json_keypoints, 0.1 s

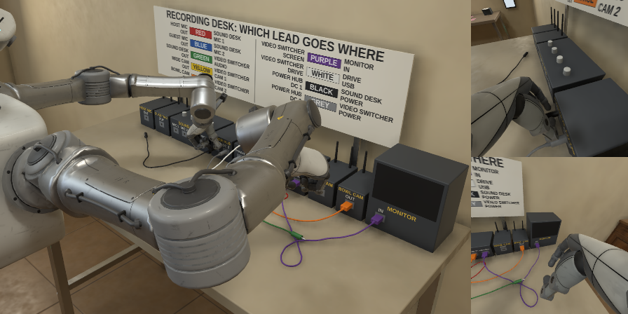R 500 -444 1091, 27 33 -91, 77 -64 0, 10, tips 17 32 122, 18 69 124, 7 47 80, -11 43 71. L 774 104 904, 43 -21 -88, 4 -97 26, 7, tips 17 -34 122, 18 -67 123, 7 -47 78, -11 -44 70. Base. Camera -238 -936 1609, 65 60 -45, 68 -73 0
{"right": {"points": [467.6, -483.4, 1200.0, 488.6, -434.5, 1091.4, 511.5, -453.8, 1091.3], "thumb": [16.6, 32.1, 122.2], "index": [18.5, 69.0, 123.8], "middle": [7.2, 47.4, 79.7], "ring": [-10.7, 43.4, 71.2]}, "left": {"points": [722.6, 129.6, 1009.8, 774.4, 90.8, 907.8, 773.2, 116.8, 900.9], "thumb": [16.9, -33.9, 122.0], "index": [18.4, -67.3, 123.4], "middle": [7.1, -46.6, 78.5], "ring": [-10.6, -43.5, 70.4]}, "base": [0.0, 0.0, 0.000]}

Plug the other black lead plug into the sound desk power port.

{"right": {"points": [467.3, -483.2, 1200.2, 488.3, -434.4, 1091.6, 511.2, -453.6, 1091.5], "thumb": [17.1, 32.0, 122.2], "middle": [7.1, 47.5, 79.8], "ring": [-10.7, 43.3, 71.6]}, "left": {"points": [705.7, 131.5, 1033.4, 757.6, 92.9, 931.4, 756.3, 119.1, 924.4], "thumb": [17.1, -33.7, 121.9], "index": [18.3, -67.2, 123.4], "middle": [7.1, -46.8, 79.8], "ring": [-10.6, -43.6, 71.0]}, "base": [0.1, 0.0, 0.000]}
